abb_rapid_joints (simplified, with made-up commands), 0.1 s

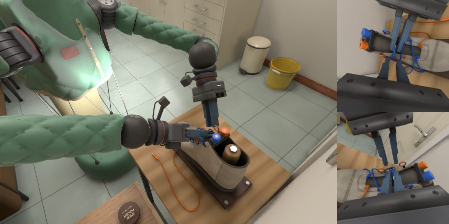R joints 122 43 -137 121 -18 -20 -106, 792 -72 130, 64 68 -35, 64 -23 73, 8. L joints 63 32 -55 113 -123 72 -49, 801 -24 137, 51 -54 -67, -67 25 -70, 19. Torso joints 496. Camera 905 -391 582, -40 55 -73, 83 56 -4
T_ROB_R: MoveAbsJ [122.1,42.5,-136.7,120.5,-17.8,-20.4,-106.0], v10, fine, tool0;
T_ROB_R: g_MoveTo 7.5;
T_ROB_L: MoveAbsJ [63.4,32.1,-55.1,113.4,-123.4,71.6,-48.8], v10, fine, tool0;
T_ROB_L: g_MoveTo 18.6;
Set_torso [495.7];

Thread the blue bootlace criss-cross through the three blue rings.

T_ROB_R: MoveAbsJ [122.3,43.5,-137.1,121.8,-19.0,-22.3,-108.0], v80, fine, tool0;
T_ROB_R: g_MoveTo 0.0;
T_ROB_L: MoveAbsJ [66.0,30.8,-56.9,113.5,-124.7,77.7,-45.1], v150, fine, tool0;
